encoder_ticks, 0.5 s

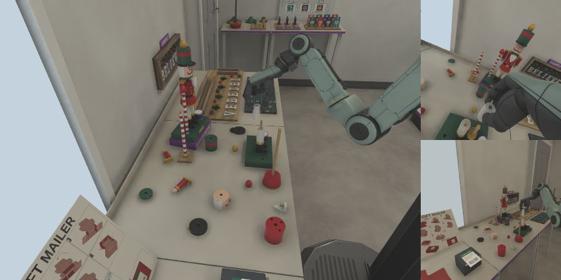R joints 43 16 112 29 -99 -20, 534 -255 222, 3 19 -98, 99 -13 0, 19, tips 19 36 149, 30 74 150, 8 74 149, -14 51 68. Torso joints 732. Base. Camera 514 651 739, 18 -77 -61, -98 -20 -3
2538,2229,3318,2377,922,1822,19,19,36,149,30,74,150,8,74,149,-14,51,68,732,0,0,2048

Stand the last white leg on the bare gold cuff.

2543,2203,3355,2361,929,1835,4,22,52,144,28,62,147,8,69,148,-14,51,68,732,0,0,2048
